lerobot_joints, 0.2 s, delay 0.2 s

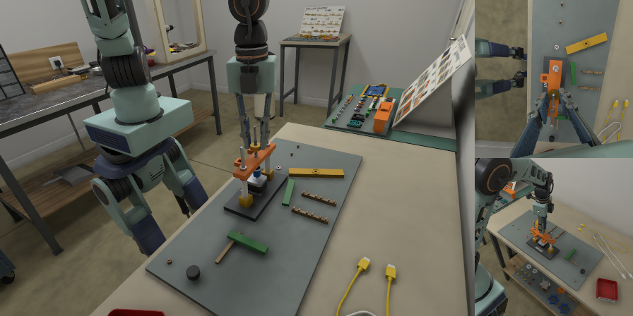R joints 47 22 55 115 -23 54 -89, 443 -4 177, 0 0 -100, 95 33 0, 25. Torso joints 399. Base. Camera 714 -480 475, -48 70 -53, 85 53 -7
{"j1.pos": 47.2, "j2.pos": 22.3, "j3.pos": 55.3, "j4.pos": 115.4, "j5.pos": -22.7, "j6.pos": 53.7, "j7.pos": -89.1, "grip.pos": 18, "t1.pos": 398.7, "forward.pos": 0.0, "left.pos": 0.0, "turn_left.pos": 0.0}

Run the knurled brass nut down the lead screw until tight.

{"j1.pos": 37.0, "j2.pos": 18.4, "j3.pos": 42.0, "j4.pos": 115.6, "j5.pos": -15.4, "j6.pos": 51.6, "j7.pos": -42.2, "grip.pos": 15, "t1.pos": 398.6, "forward.pos": -0.1, "left.pos": -0.1, "turn_left.pos": 0.0}
